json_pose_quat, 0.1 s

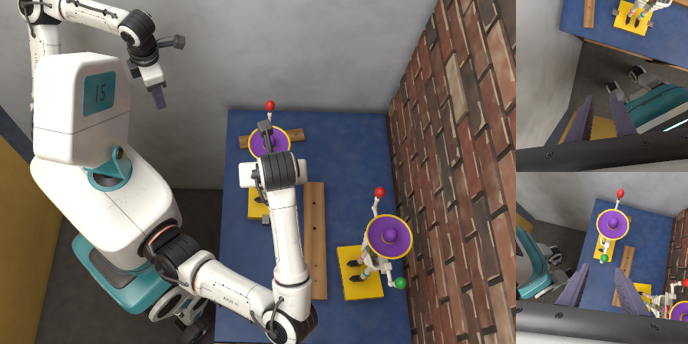R 306 -274 538, 26 30 -92, 75 -67 0, 49. L 301 118 456, -1 0 -100, -39 -92 0, 30. Base. Camera -40 -561 1474, 33 30 -90, 69 -72 1
{"right": {"position": [0.306, -0.274, 0.538], "rotation": [0.083, -0.894, -0.400, -0.183], "gripper": 0.049}, "left": {"position": [0.301, 0.118, 0.456], "rotation": [0.002, 0.980, -0.201, -0.003], "gripper": 0.030}, "base": [0.000, 0.000, 0.000]}

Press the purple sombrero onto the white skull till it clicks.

{"right": {"position": [0.306, -0.274, 0.535], "rotation": [0.082, -0.894, -0.400, -0.184]}}
